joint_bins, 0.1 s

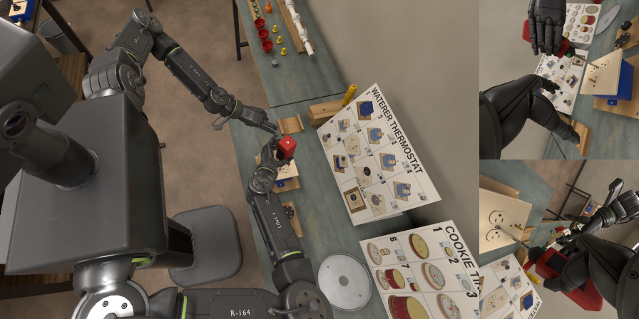R joints 68 19 -110 107 -16 -36 6, 456 127 233, 89 29 -36, -36 92 -16, 37, tips 14 9 104, 16 59 106, 2 57 105, -10 56 101, -24 83 88. L joints 11 77 -57 125 -24 -27 65, 417 260 182, 45 7 -89, -71 62 -32, 81, tips 13 10 103, 20 -89 104, 5 -90 105, -8 -33 55, -18 -33 50. Torso joints 939. Base. Camera 286 -184 953, 3 40 -92, 98 -20 -6

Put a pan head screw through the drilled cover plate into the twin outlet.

128 128 128 128 128 128 128 69 128 128 128 128 128 128 128 128 128 128 128 128 128 128 128 128 128 128 128 128 128 128 255 128 128 128 128 128 128 128 128 128 128 128 128 128 128 128 128 128 128 128
